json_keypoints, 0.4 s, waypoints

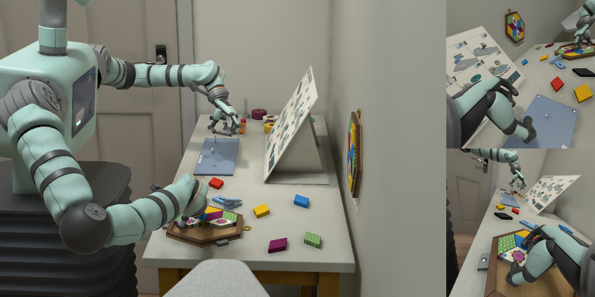R 350 -53 16, -35 35 -87, 53 84 12, 22, tips 13 15 91, 14 62 92, 6 37 57. L 395 360 94, -21 -37 -91, -87 49 0, 31, tips 13 -9 91, 13 -69 91, 5 -37 62. Base. Camera 562 -1456 705, -9 94 -34, 100 8 -2
{"right": {"points": [392.1, -94.5, 120.1, 338.5, -70.4, 13.4, 360.6, -35.0, 18.5], "thumb": [13.1, 14.6, 91.0], "index": [14.3, 61.7, 91.8], "middle": [5.5, 36.8, 56.5]}, "left": {"points": [419.2, 404.4, 202.5, 372.2, 372.3, 93.8, 417.0, 347.2, 93.9], "thumb": [12.8, -9.0, 91.0], "index": [12.8, -69.4, 91.1], "middle": [5.1, -36.6, 62.1]}, "base": [0.0, 0.0, 0.000]}

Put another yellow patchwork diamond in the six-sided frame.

{"right": {"points": [391.9, -94.5, 122.8, 336.9, -72.7, 15.7, 361.8, -32.8, 21.6], "thumb": [12.6, 11.3, 91.0], "index": [13.1, 67.3, 91.8], "middle": [5.5, 36.7, 60.8]}, "left": {"points": [419.1, 404.7, 202.4, 372.3, 372.6, 93.7, 416.8, 347.7, 93.8], "thumb": [13.0, -8.9, 90.9], "middle": [5.2, -36.6, 62.2]}, "base": [0.1, -0.3, 0.000]}
